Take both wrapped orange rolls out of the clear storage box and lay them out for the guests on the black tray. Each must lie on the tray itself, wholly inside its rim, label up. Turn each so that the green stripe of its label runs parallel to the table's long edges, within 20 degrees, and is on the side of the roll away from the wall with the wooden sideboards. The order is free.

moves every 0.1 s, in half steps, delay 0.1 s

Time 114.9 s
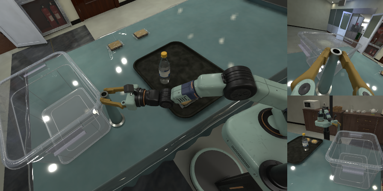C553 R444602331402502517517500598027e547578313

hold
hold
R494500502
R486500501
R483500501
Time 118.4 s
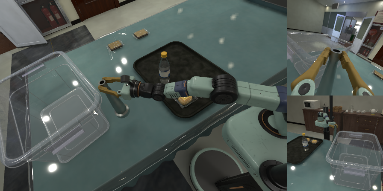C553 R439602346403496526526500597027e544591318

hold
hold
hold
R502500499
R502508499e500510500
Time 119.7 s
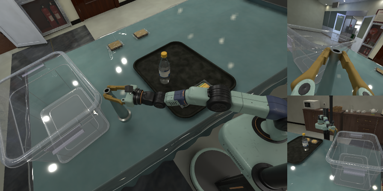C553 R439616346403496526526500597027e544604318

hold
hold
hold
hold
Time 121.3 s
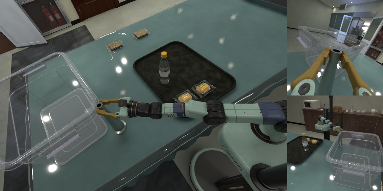C553 R433617328401496514514500599027e542618313

R498500458500492500500
R501498459501492502500
R504496459501492504500
R504498459501492504500
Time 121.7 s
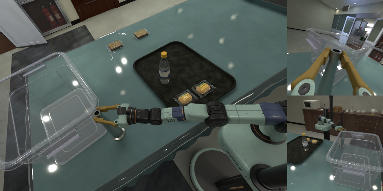C553 R432618320401496510510500600027e541615310

R505500458501492504500
R507502459501492504500
R508502458499492506500
R508504461499492506500
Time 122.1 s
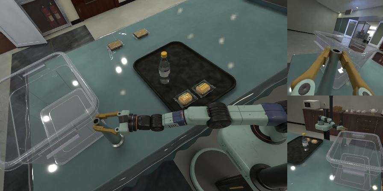C553 R433618311400492504504499600027e541611307

R508506461501492504500
R506510462501494504500
R503514465501494504500
R504520469501494504500
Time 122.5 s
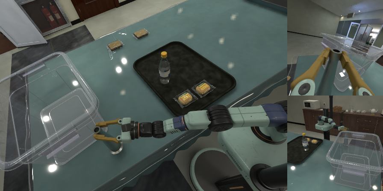C553 R434620303401488499499500600027e541611304

R504524479500496503500
R503522488
R502512496
R502504499
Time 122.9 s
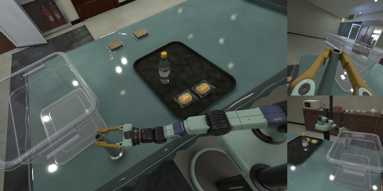C553 R434625299401487497497500600027e541616302

hold
hold
hold
R503502500
R503506500
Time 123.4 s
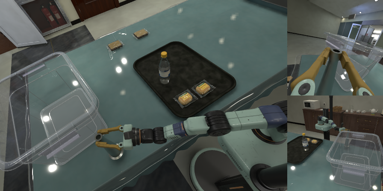C553 R434625299401487497497500600027e541617302

R501510502500498503500
R501510502
R501510502
R502508499
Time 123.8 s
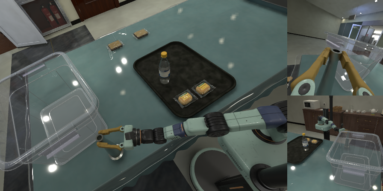C553 R434628299401486496496500600027e541620303

R502508499
R502508499
R503508500
R503508500
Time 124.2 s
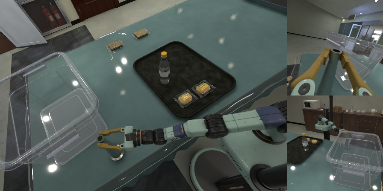C553 R434630299401486496496500600027e541624303

hold
hold
R498498501
hold
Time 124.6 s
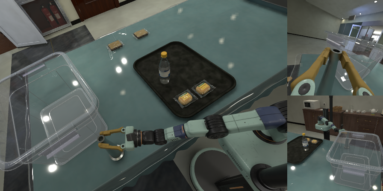C553 R434630299401485496496500600027e541625303

R500498500
hold
hold
hold
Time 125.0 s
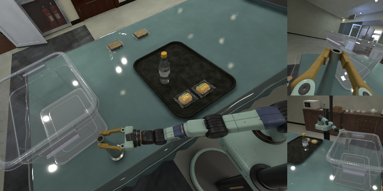C553 R434630299401486496496500600027e541624303

R501498502500500500540
R501498502500500500540
R501498502500500500540
R502498499500500500540
R502498499500500500540
R502500499500500500538
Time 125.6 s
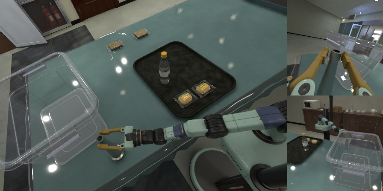C553 R434630299401486496496500600049e541624303

hold
hold
R501502502
hold
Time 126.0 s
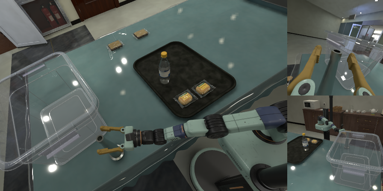C553 R434630299401486496496500600075e541624303

hold
hold
R504500499
R518500501
R531498501
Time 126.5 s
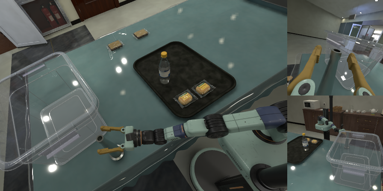C553 R434630299401486496496500600075e541623303

R543496507
R557498514500502497500
R568498523499504496500
R575498545498510494500
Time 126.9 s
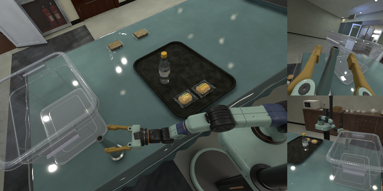C553 R443630300401487497497500600075e542607303

R577498570499514493500
R571498589499518493500
R561498599499522496500
R557498603499524496500
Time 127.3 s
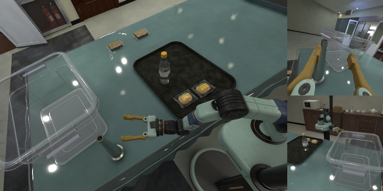C553 R458630313400492505506500600075e547593308

R554500602499526496500
R554500605499526496500
R554498605500526497500
R555498607499528498500
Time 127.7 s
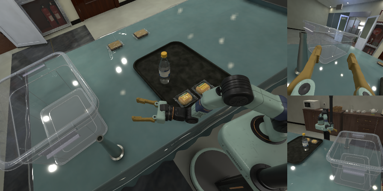C553 R469630334403495522522500598075e551588315

R556498606499528498500
R558500604498528497500
R561500602499528498500
R566500601499530498500
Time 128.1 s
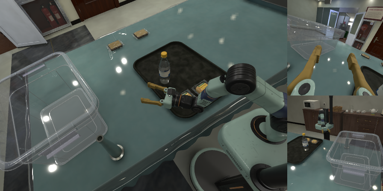C553 R481629355408497539539500592075e555585323

R567500600499530498500
R570500597499530498500
R572502596499530498500
R573502595499530498500
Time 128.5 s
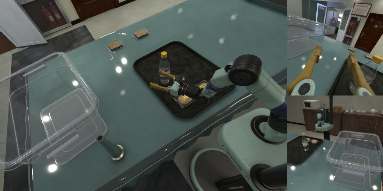C553 R495630374417499556556500583075e560584329

R573502595499530498500
R571502595500530500500
R562504596500528500500
R536504596500522500500
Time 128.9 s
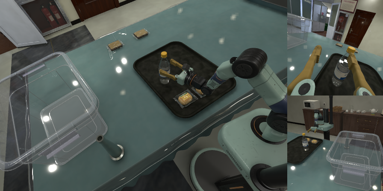C553 R509630393430500571571500570075e566584336

R507502591500516500500
R485502575
R474502558
R472500542
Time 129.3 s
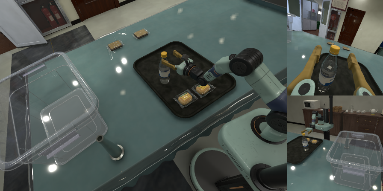C553 R512630411438499578578500562075e567589342

R479500532499502498500
R488500517
R495500506
hold
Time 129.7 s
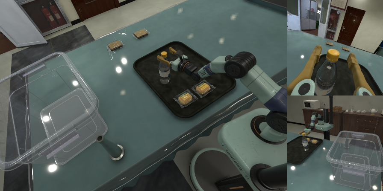C553 R508631418438500579579500562075e565593344

hold
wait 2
R500500503
R500502503
hold
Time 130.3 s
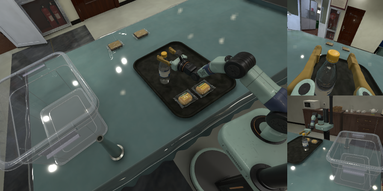C553 R507631418438500579579500562075e565594344

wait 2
R500500500500500500460
R500500500500500500460
R500500500500500500460
hold
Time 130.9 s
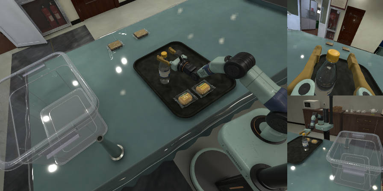C553 R507631418438500579579500562069e565594344

R500500500500500500469
hold
hold
hold
